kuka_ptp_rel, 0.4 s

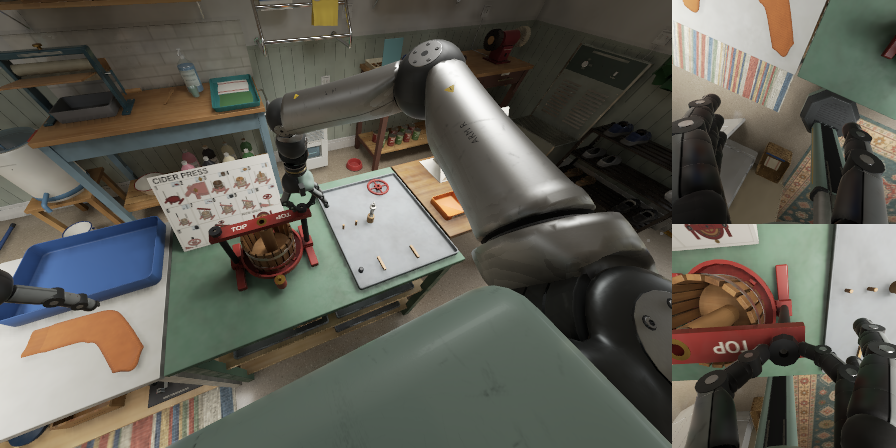R joints 105 16 -123 77 -64 19 -117, 633 -119 1048, 1 0 -100, -4 -100 0, 27, tips 0 -23 144, 23 79 144, 0 21 145, -23 79 144. L joints -19 135 25 129 -74 28 -108, 406 388 1218, -6 20 -98, 24 -95 -21, 126, tips 0 76 145, 23 -74 147, 0 -74 147, -23 -74 147. Torso joints 874. Base. Head -24 52. Camera 141 -14 1594, 55 -26 -79, -41 -91 1

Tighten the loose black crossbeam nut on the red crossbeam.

R: PTP_REL {A1 -4.42, A2 1.51, A3 8.25, A4 -2.15, A5 -7.13, A6 -4.79, A7 46.00}
R: GRIP(11.6)
